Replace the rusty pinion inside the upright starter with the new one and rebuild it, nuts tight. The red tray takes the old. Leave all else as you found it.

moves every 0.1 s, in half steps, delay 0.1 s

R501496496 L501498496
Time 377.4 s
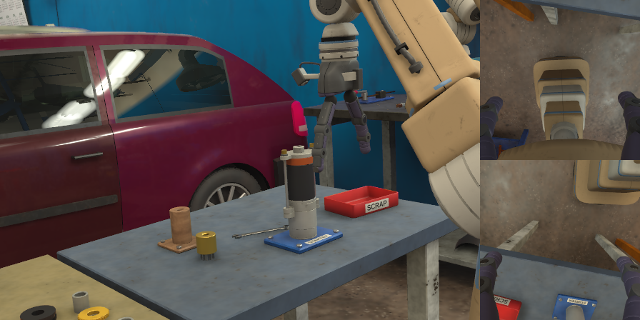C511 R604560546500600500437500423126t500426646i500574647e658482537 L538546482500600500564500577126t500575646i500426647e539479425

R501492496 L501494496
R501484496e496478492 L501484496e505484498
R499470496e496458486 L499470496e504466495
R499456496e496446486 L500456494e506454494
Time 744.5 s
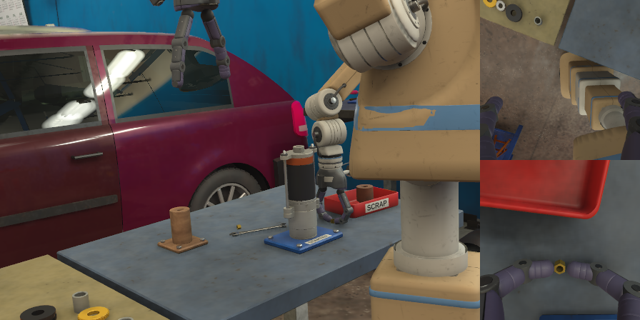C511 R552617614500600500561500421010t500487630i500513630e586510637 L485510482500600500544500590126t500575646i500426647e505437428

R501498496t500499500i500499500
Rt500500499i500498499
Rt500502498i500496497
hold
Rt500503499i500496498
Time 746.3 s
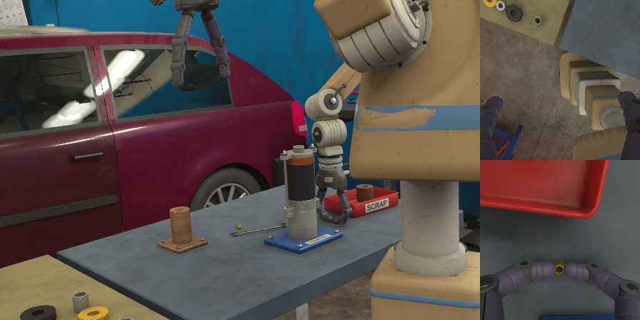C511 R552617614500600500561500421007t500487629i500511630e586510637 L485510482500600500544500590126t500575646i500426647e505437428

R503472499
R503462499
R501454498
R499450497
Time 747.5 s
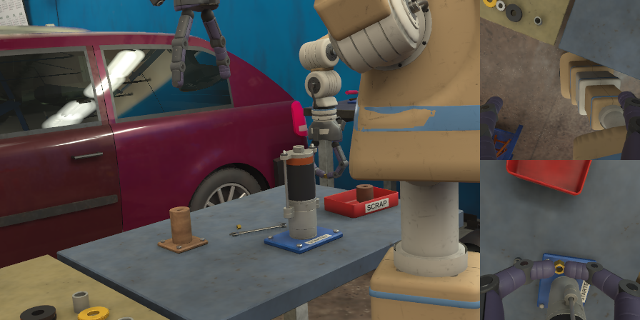C511 R548581609499600500577501436007t500487629i500511630e586487637 L485510482500600500544500590126t500575646i500426647e505437428

R478396471499468497500e482410474
R476398466501468498500e480410465
R466412454500466500500e466426458
R452434438498464499500e448446454
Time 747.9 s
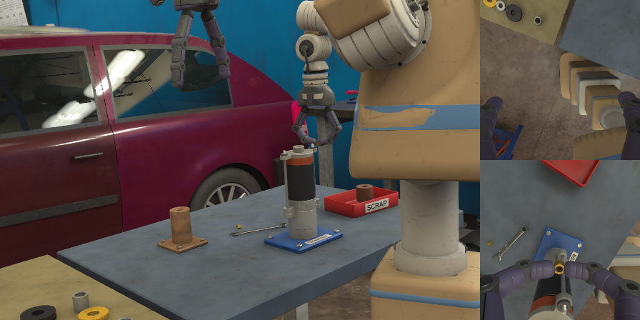C511 R542560602500600501590501456007t500487629i500511630e581469630 L485510482500600500544500590126t500575646i500426647e505437428

R440462424498466499500
R434484417500468500500
R437498420500470500500
R444506429498474499500
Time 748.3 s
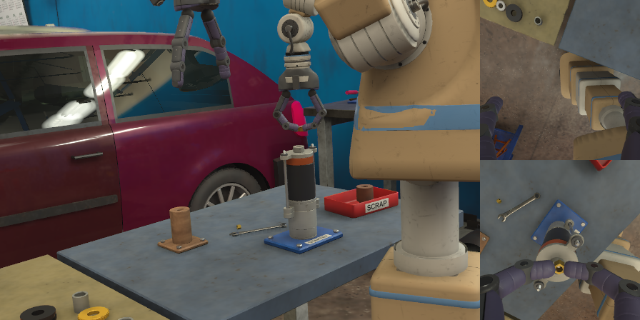C511 R529553587500600501598500480007t500487629i500511630e565464618 L485510481500600500544500590126t500575646i500426647e505437428

R463512449497482501500
R480514472499490502500
R493508489
R501502498t500503499i500495497
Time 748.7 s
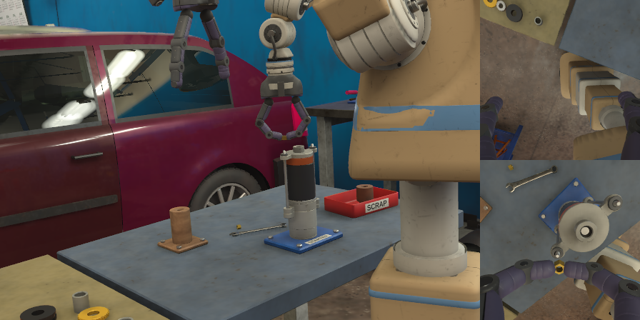C511 R521556577501600500600499492007t500487629i500511630e557465612 L485510481500600500544500590126t500575646i500426647e505437428

hold
hold
hold
hold
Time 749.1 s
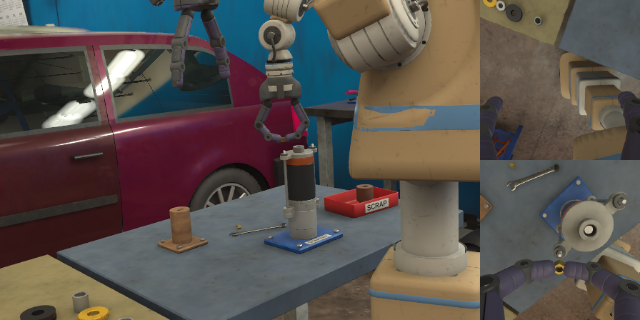C511 R521556577500600500600500492007t500487630i500511630e557465612 L485510481500600500544500590126t500575646i500426647e505437428

R504498501
hold
R504498501
hold
hold
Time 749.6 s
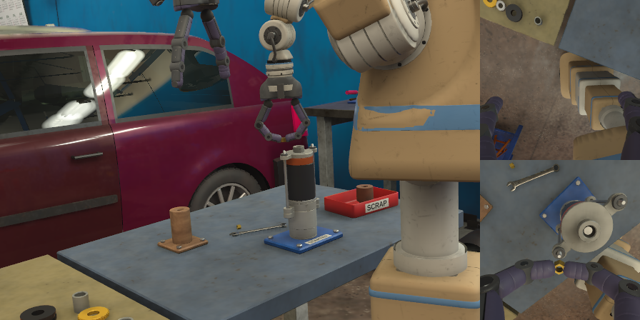C511 R522556577500600500600500492007t500487630i500511630e557466612 L485510481500600500544500590126t500575646i500426647e505437428

R503504499
R504512499
R504516499
R502514501
R502510501
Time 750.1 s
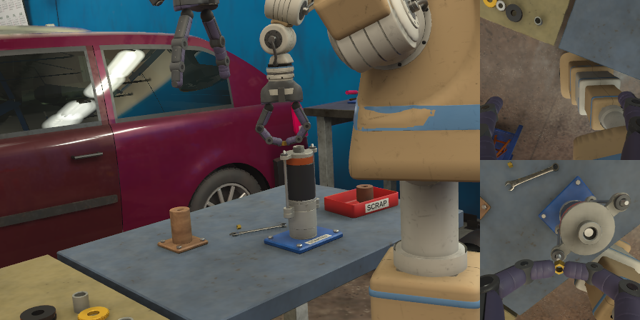C511 R522560577500600500600500492007t500487630i500511630e556468613 L485510481500600500544500590126t500575646i500426647e505437428

R503506499
hold
hold
hold
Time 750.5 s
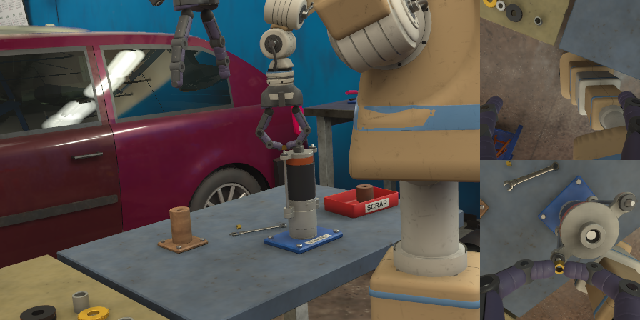C511 R522561577500600500600500492007t500487630i500511630e556468613 L485510481500600500544500590126t500575646i500426647e505437428

hold
R503500499
R503502499
R503504499
R502502501
R502502501
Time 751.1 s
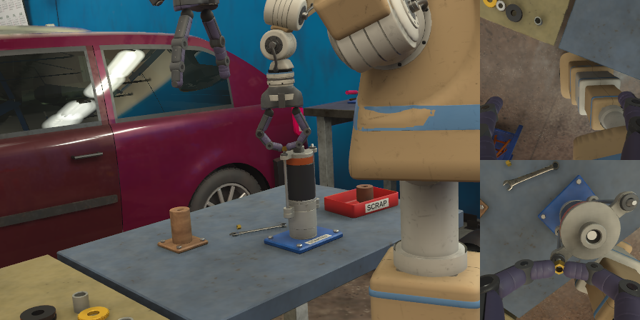C511 R522562577500600500600500492007t500487630i500510630e555469613 L485510481500600500544500590126t500575646i500426647e505437428

hold
hold
hold
R503498499500542500500e499500497
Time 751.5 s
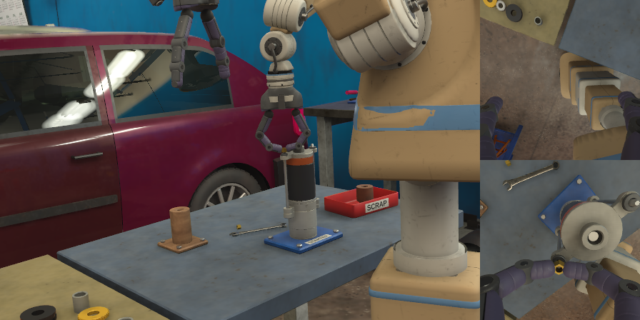C511 R522562577500600500600500492007t500487630i500510630e555469613 L485510481500600500544500590126t500575646i500426647e505437428

R503498499500586500500
R503498499500604500500i500496499
R503498499500604500500
R503500499500606500500e497510503
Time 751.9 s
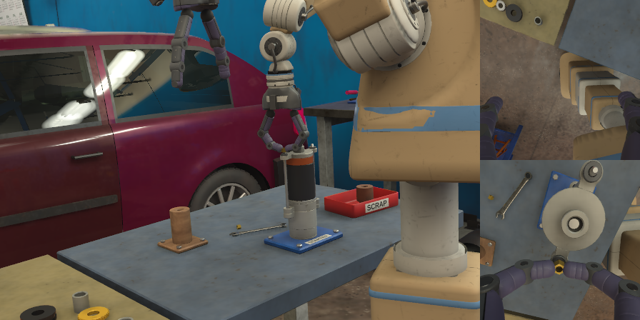C511 R521562577500600500563500423007t500487630i500510630e555471613 L485510481500600500544500590126t500575646i500426647e505437428

R503500499500604500500
R503498499500604500500e499494496
R503498499500600500500
R503498499500562500500
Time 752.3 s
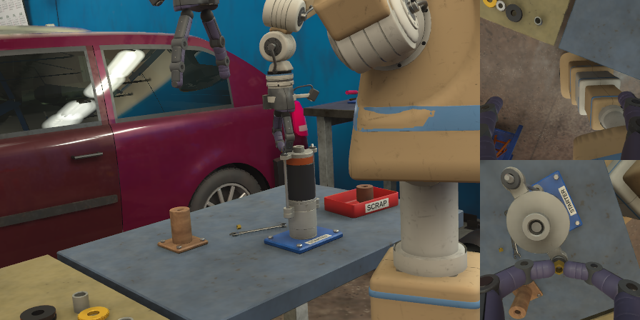C511 R521562577500600500502500400007t500487630i500510630e555471613 L485510481500600500544500590126t500575646i500426647e505437428

hold
R504498499500504500500
hold
hold
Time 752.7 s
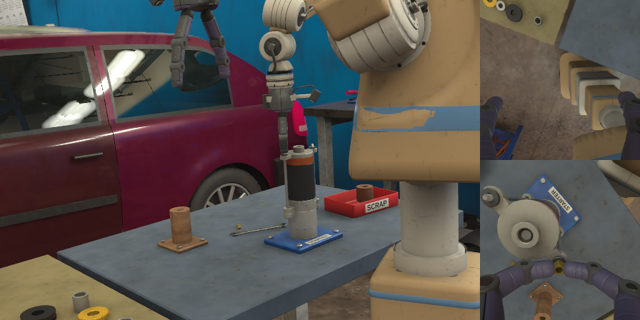C511 R521562577500600500492500400007t500487630i500510630e555471613 L485510481500600500544500590126t500575646i500426647e505437428

Ri500497499
Rt500501500i500499500
Rt500499500i500501500
Rt500497500i500503500
R503500499t500495500i500505500
Rt500493500i500508500
Rt500496500i500506500
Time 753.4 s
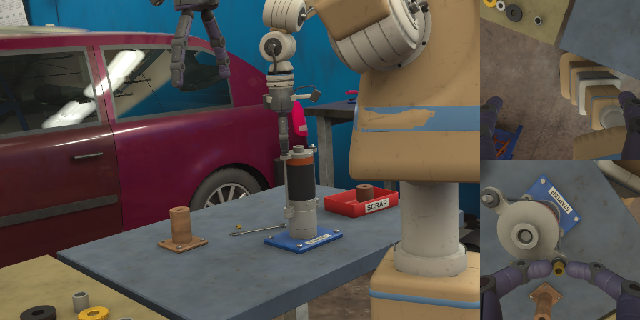C511 R522562577500600500492500400017t500482630i500515630e555472613 L485510481500600500544500590126t500575646i500426647e505437428

Rt500499500
Ri500501500
hold
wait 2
R503482499501500509500t500498500i500502500
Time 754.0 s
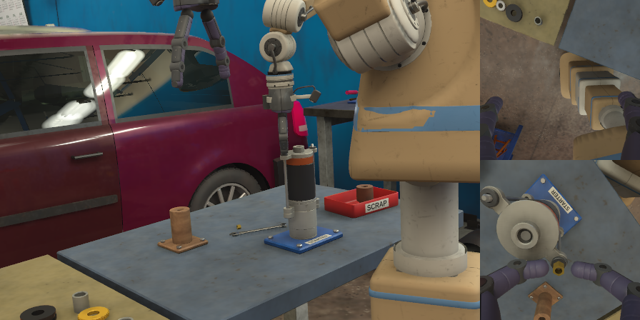C511 R521562577500600500492500400021t500481630i500519631e555472613 L485510481500600500544500590126t500575646i500426647e505437428

R501468504501500515500
R488456523502496520500e536472519
R469456544502490520500
R454474564500488517500
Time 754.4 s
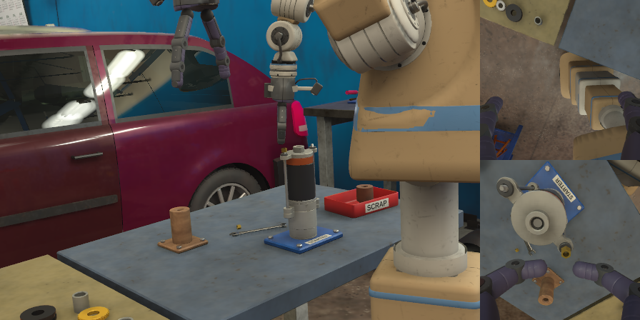C511 R516554583486599500497500400025t500479630i500521631e562467617 L485510481500600500544500590126t500575646i500426647e505437428

R446498574500486517500
R451532567500484517500
R458560559500484519500
R467576546500486519500
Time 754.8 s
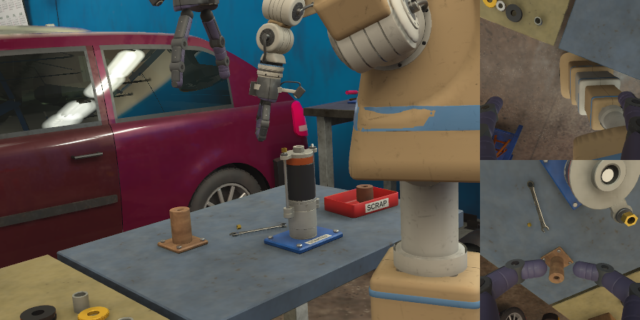C511 R506561596475597498507499400025t500479630i500521631e566474625 L485510481500600500544500590126t500575646i500426647e505437428

R474584537500486519500e510562527
R477590536499484521500e516566527
R477590534497484520500e513570522
R477592536497486520500
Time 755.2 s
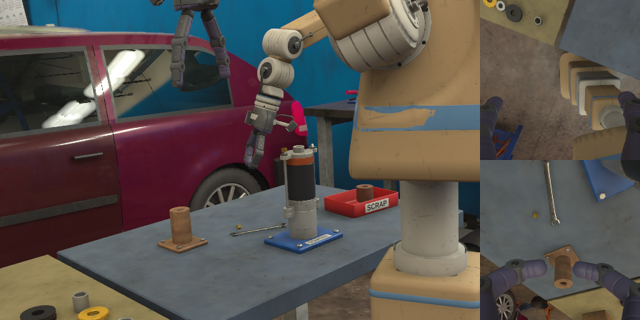C511 R499582605462592492520500402025t500479630i500521631e569488630 L485510481500600500544500590126t500575646i500426647e505437427

R475592536497486520500
R475590534495486520500
R476588532495484520500
R481582529495486520500
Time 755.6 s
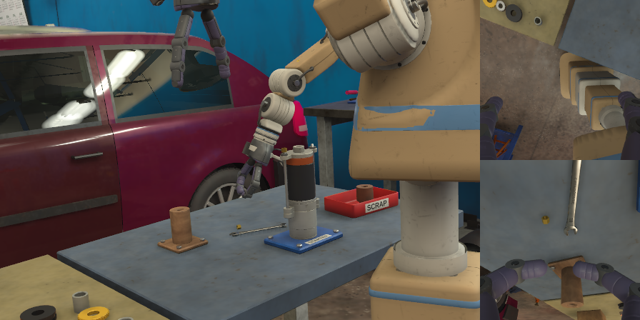C511 R494599612453587485529500404025t500479630i500521631e571504632 L485510482500600500544500590126t500575646i500426647e505437427

R486566521496490518500
R492550510496494511500
R495534502
R498516499
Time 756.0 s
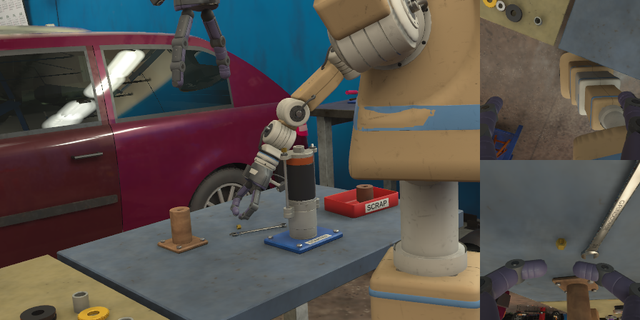C511 R491611616447583480534500406025t500479630i500521631e570514629 L485510482500600500544500590126t500575646i500426647e505437427

hold
hold
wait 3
R501496496
R499496496
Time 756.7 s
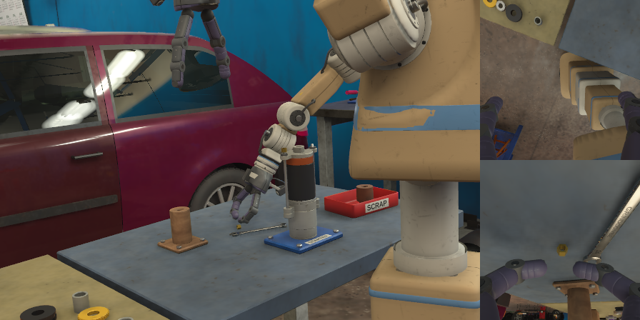C511 R491612616447583481534500406025t500479630i500521631e570515629 L485510482500600500544500590126t500575646i500426647e505437428

hold
hold
hold
R501504496
